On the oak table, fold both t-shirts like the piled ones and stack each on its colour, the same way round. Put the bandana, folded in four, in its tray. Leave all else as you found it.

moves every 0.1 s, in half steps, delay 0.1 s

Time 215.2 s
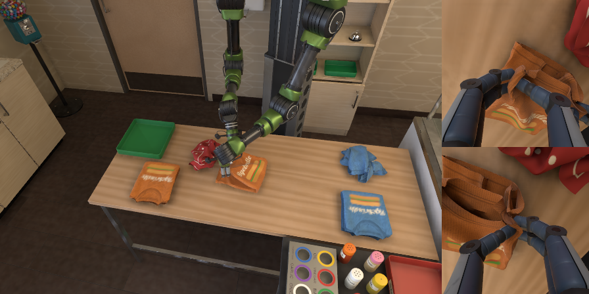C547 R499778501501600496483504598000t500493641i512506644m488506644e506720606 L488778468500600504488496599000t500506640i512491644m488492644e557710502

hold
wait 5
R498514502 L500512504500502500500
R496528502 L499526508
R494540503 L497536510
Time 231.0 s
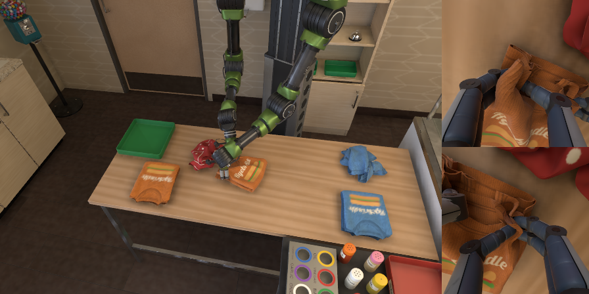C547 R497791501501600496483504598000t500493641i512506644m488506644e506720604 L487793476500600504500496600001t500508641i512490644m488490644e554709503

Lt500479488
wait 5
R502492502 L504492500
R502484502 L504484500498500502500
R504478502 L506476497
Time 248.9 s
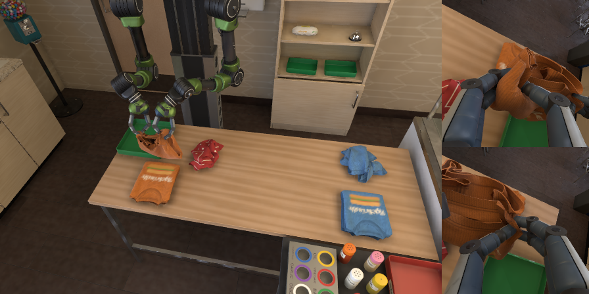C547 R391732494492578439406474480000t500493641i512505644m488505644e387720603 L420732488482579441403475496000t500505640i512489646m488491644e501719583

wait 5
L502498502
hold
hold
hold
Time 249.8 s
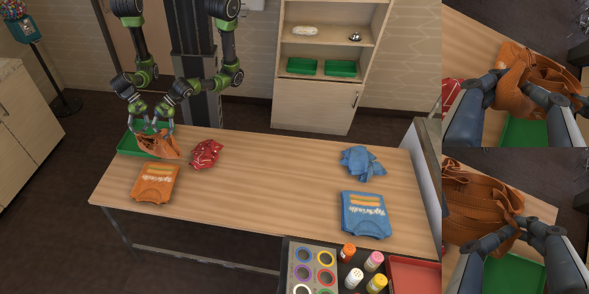C547 R391732494491579439406474480000t500493641i512505644m488505644e387720603 L419732488482579441403475496000t500505640i512489646m488491644e501719582

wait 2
R497506494502500500500 L499506494
R497512486 L499514486502500500500
R494520478504500500500 L498520478
R494522476 L496524474504500500500
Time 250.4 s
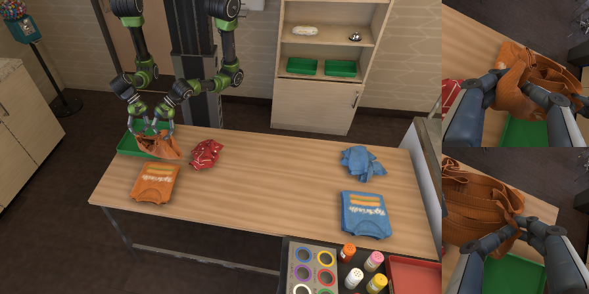C547 R390733493492579439406474480000t500493641i512505644m488505644e387720602 L419733487482579441403475496000t500505640i512489646m488491644e501720582

R494524474504500500500 L496526474504500500500
R494526474504500502500 L496528474506500499500
R496528476506500501500 L496530476506500499500
R496532476508500499500 L496532476508500499500
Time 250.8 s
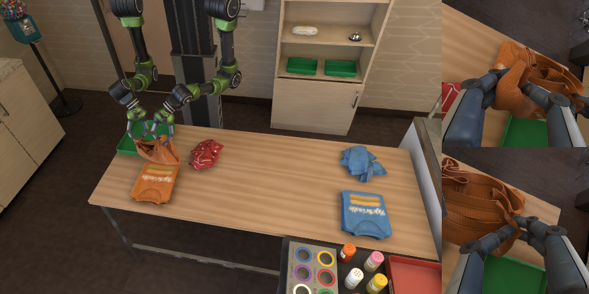C547 R389738488491581442406475479000t500493641i512505644m488505644e386720597 L418738482482581444403475495000t500505640i512489646m488491644e497720579

R496534476508500499500 L496534476508500497500
R494536476510500499500 L496534474510500497500
R494536474510500499500 L494538474510500495500
R494538474512500499500 L494540474512500495500
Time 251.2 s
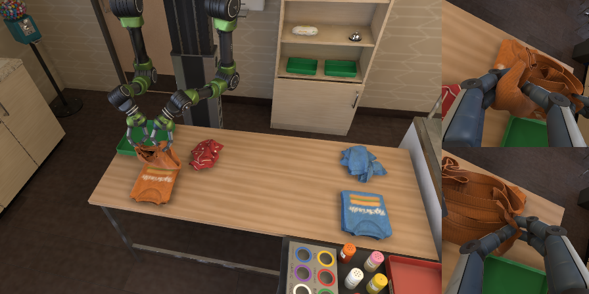C547 R388743485492583445405476478000t500493641i512505644m488505644e386720593 L417743478483583447403477495000t500505640i512489646m488491644e495720576

R494540474512500499500 L494540474512500495500
R494542472514500499500 L494540474512500495500
R493542470514500499500 L493540470512500497500
R493542468514500499500 L493542468512500495500
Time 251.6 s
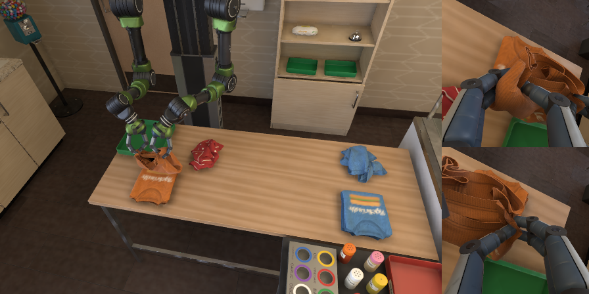C547 R387750480493587451405478476000t500493641i512505644m488505644e385719587 L416750474485587453402480493000t500505640i512489646m488491644e492720571

R493544466514500499500 L495544466514498495500
R491544467514500499500 L493544464516498495500
R491546465516500499500 L493546464516500495500
R491544463516500499500 L493544463516500497500
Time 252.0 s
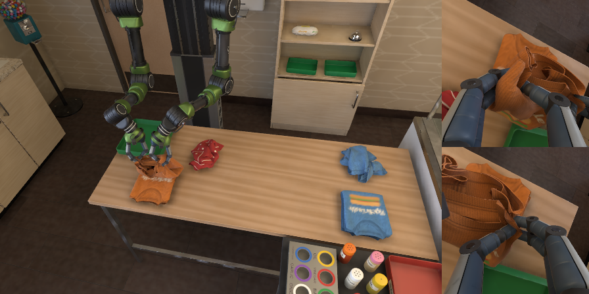C547 R386758474493591459405482474000t500493641i512505644m488505644e384718577 L415758468488591460402484491000t500505640i512489646m488491644e486719563

R491546463516500499500 L493544463516500497500
R491544463516502499500 L493544463516500495500
R493544464516502499500 L493544463516500495500
R493542464516500499500 L493542463516500495500
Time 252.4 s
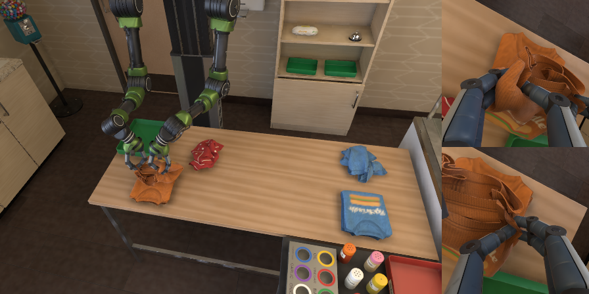C547 R384766468494594468405485473000t500493641i512505644m488505644e382715567 L413766462491594468401487490000t500505640i512489646m488491644e482717554

R491540465518500498500 L493542463516500495500
R491540463518500498500 L495540462515500493500
R491538465516500499500 L495538466516500495500
R493536468516500499500 L495534468516500495500
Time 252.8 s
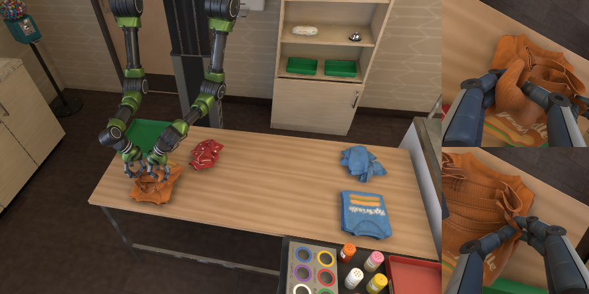C547 R383772463495597476405488472000t500493641i512505644m488505644e381712559 L412772456494597476401491489000t500505640i512489646m488491644e478714547

R494532472514500499500 L496530472514498497500
R494528476514500499500 L496528474514498497500
R494524478512500497500 L496526478512500497500
R494522480510500497500 L496522480510500497500
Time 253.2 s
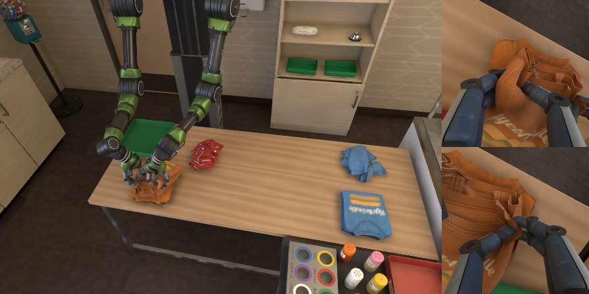C547 R382777458496599484405491471000t500493641i512505644m488505644e379706548 L411777452496599484401494488000t500505640i512489646m488491644e474710539

R497520484510500497500 L498520482510500497500
R497516486508500499500 L499516486508500497500
L499510492506500499500
hold
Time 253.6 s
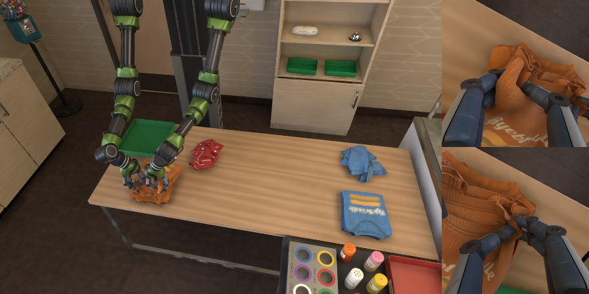C547 R381781455497599489404494471000t500493641i512505644m488505643e378700540 L411781449498599489401496488000t500505640i512489646m488491644e470706532

hold
R500500502500500500500 L502500502
hold
hold
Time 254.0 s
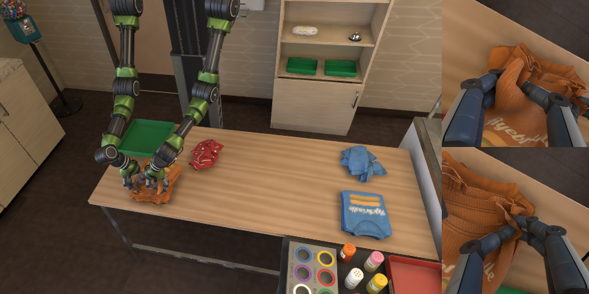C547 R381781455497599490404494471000t500493641i512505644m488505643e378699538 L410781449497599490401496488000t500505640i512489646m488491644e470705530

hold
Li500522489
L502500502
R500506502504502500500 L502506500504502498500
R500512500506504497500 L502512500506504497500
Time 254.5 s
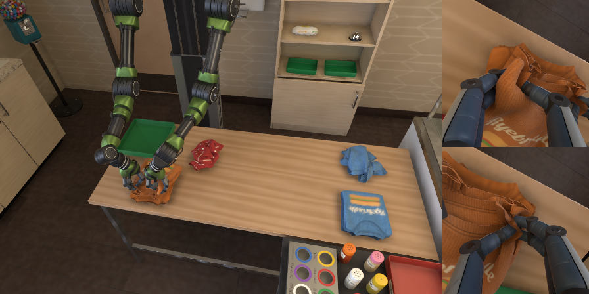C547 R381781455497599490404495471000t500493641i512505644m488505643e378698538 L410781448497599490401496488000t500505640i512489646m488491644e470705530

R498516500508506497500 L502516498508506497500
R498516500508506497500 L502516500508506497500
R498512502508506499500 L504512500508506497500
R496510502506506499500t500519489i500483491m500484492 L504510502506506497500t500482490i500520490m500517492
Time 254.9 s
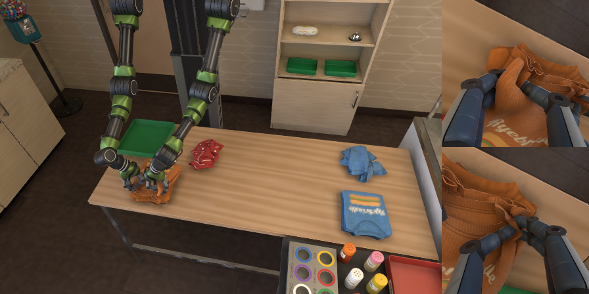C547 R381783455499600494404497474000t500493640i512505644m488505643e377695533 L410783448498600494400498491000t500505640i512490645m488492644e468702526

R496510502504508500500t500518490m500485492 L506510501506506499500t500484492i500519491m500516493
R496510500504508500500t500516492i500486493m500487494 L508510501504506500500t500485492i500518491m500515493
R494510503504508500500t500511495i500490495m500491496 L508510501504506498500t500490496i500513494m500510496
R494510503504508500500t500509497i500491496m500493497 L510510501504506498500t500504502i500501498m500499500
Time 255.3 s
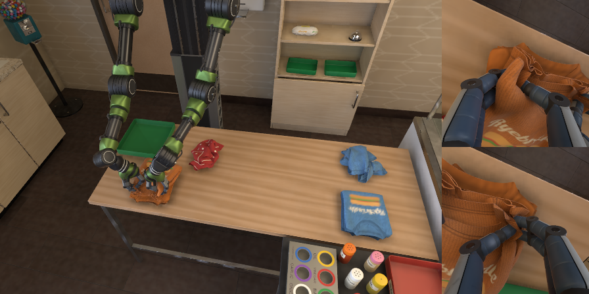C547 R381783455499600497403499478000t500493641i512505644m488505644e376691530 L411783448499600496400499495000t500505640i512489646m488492644e467699523

R492510503504508500500t500505499i500495498m500496499 L510510501504506498500t500513505i500493501m500491502
R492510501502508500500t500496502i500505501m500505501 L512510499504506500500t500514505i500492501m500489502
R492510503502508500500t500490504i500511502m500511502 L510510499504506500500t500518505i500488502m500484503
R492510503502508500500t500489504i500512502m500511502 L510510501504508498500t500516504
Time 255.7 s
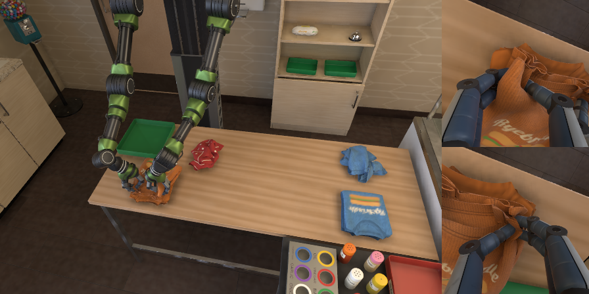C547 R380783455500600499402500482003t500490642i512510645m488510645e375689528 L412783447499600498400499498013t500514643i512482646m488485645e467698521

R492510503502508500500t500486505i500511502m500512502 L510510501t500521503i500492500m500482502
R492510503502508502500t500485505i500507501 L510512501502506498500t500519503i500497500
R494512503502508502500t500483505 L512512501502506498500t500522503i500496500m500485501
R496512502502508502500t500482505i500503500 L512512503502508498500t500521502i500496500m500489500
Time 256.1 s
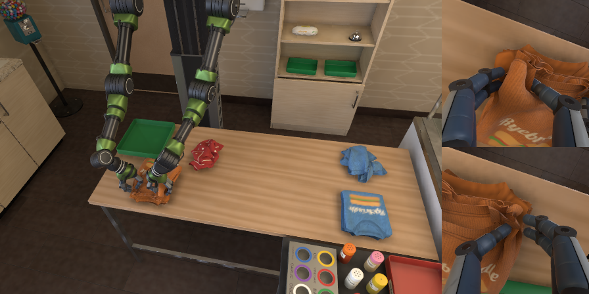C547 R378783454500600500401500486020t500484643i512520647m488521647e374689528 L414783447499600499400499501037t500525644i512475647m488468647e467697520

R496512502500510500500t500482504 L512512503502508498500t500519502i500497500m500499500
R496514504500510500500t500482504 L510512501502508498500m500506500
R494514505500512500500t500483504 L512510501502506498500t500512502m500508500
R492512505500512502500t500484504 L514510501502508498500t500510502
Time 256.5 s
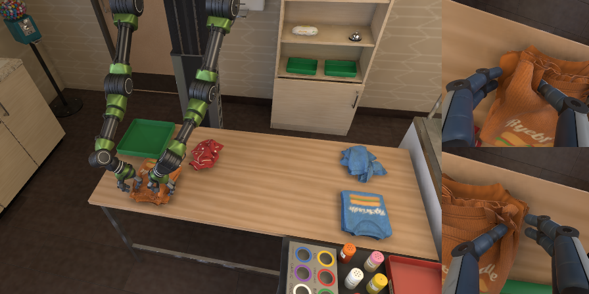C547 R377782454501600500400501490026t500479644i512522647m488521647e373689528 L416783447499600499400499505047t500534645i512472647m488468647e468697519

R488512503500512502500 L520508498502508498500t500508502
R486512503500514502500t500486503 L524508496502508498500t500505502
R482510504500514502500 L528506496502508496500t500502502
R482508504500514502500t500491502 L532506493t500497501
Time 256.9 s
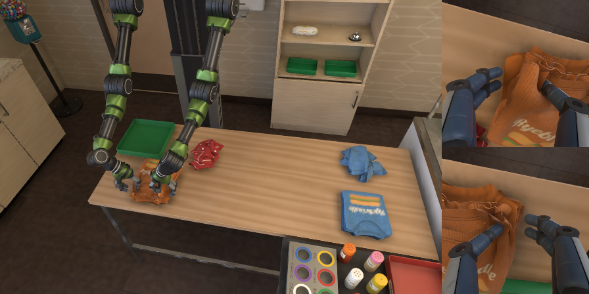C547 R374782454501600500400501497035t500470646i512522647m488521647e372691530 L419782446498600500400498509054t500543647i512472647m488471647e470696518

R480506504500514504500t500495502 L534504493500506496500t500492501
R480504504498514504500t500500501 L536500493t500488500
R478500506498514504500t500504501 L536496495t500485499
R479494508496512504500t500505498i500497499m500498499 L536492497498502496500t500483498
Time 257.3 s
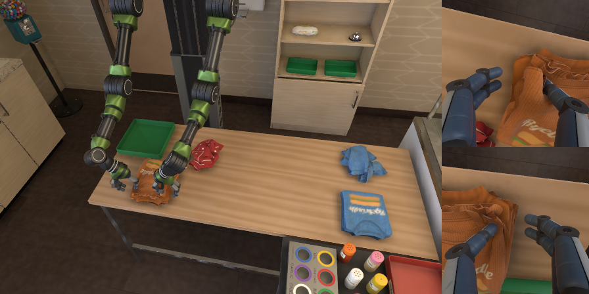C547 R372782455502600500400502503043t500462648i512522647m488521647e371693532 L422782444498600500401498512053t500542648i512472647m488471647e471697518

R477486508495510507500t500518495i500490497m500490497 L534484499494500497500t500482497
R479478512492510505500t500512496i500493498m500493498 L532476501492500499500t500483497
R483470514490510505500t500518495i500489497m500489497 L528468504490500501500t500487497
R489464513488508503500t500504501i500508502m500509502 L525464506490500501500
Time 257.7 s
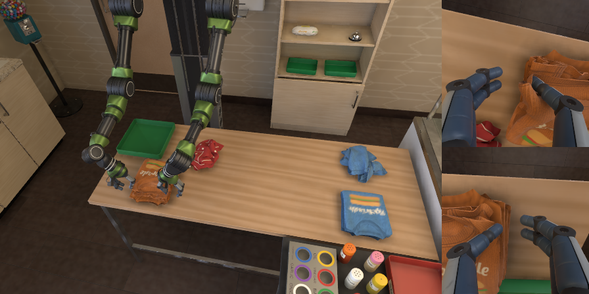C547 R368779455500600497400500510024t500472645i512514644m488513644e372700540 L428779444499600497401499512039t500528646i512472647m488471647e475702523

R493462513488508503500t500504501 L521462506490500501500
R499460512490508503500t500498501i500511502 L515460507490500501500t500502500i500499500
R503458512490508503500 L509458509488500503500t500507502
R505456514488508503500t500498500m500502500 L509456511488500503500t500508502
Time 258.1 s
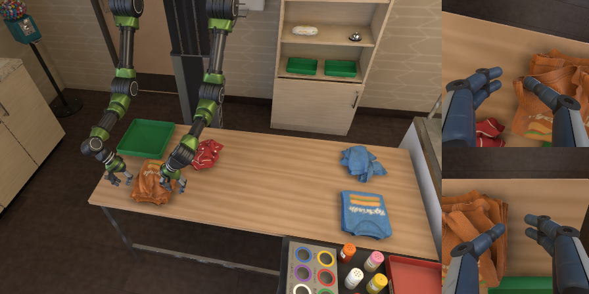C547 R367774457498600492401499514030t500476645i512523647m488523647e373704546 L430774444498600492401499513035t500523644i512472647m488471647e477705527

R507454515488508501500 L507454515488500503500t500505501
R510450519488508501500i500501500m500502500 L510450517488500503500t500503500i500499500m500499500
R510448521488508501500t500499500i500501500 L508448517488500503500
R512446521486506501500t500498500i500502500m500502500 L508446517488500503500t500501500i500499500
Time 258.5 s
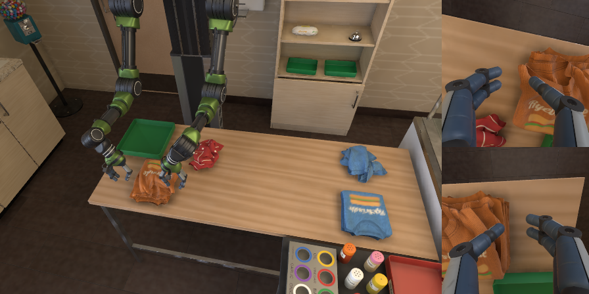C547 R368766459496599485402499518033t500474645i512524647m488525647e375708553 L431767446496599485401498513042t500530646i512471647m488471647e480709533

R516442521486506501500 L506444520486500503500t500501500i500499500
R518444519486506501500t500499500 L506444520486500503500
R515458515 L503458516
R509474509494504501500 L503474510
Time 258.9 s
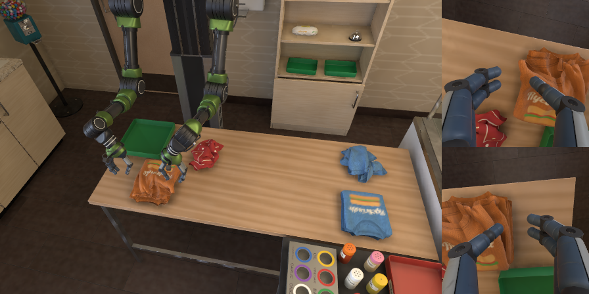C547 R370757462495597478402500522036t500473645i512526647m488526647e377713561 L432757449494597477401497513043t500531646i512470647m488471647e482712540

L502488504498500500500
R500496502 L500496502
hold
hold
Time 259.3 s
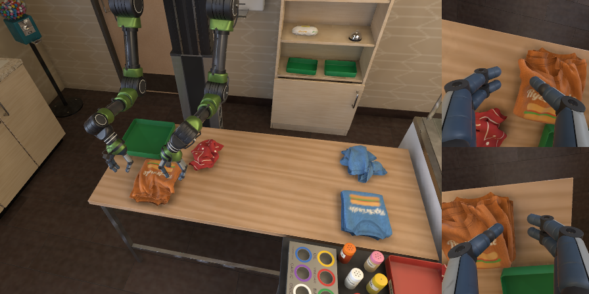C547 R371756462495597477403500523036t500473645i512526647m488526647e378713562 L432756449494597477401497513043t500531646i512470647m488471647e482713541

R516510495504496502500
R531522485508494501500t500505499i500496499m500496499
R542530476510490501500t500503500i500497500m500497500
R544532472512490499500t500506498i500495499m500495499
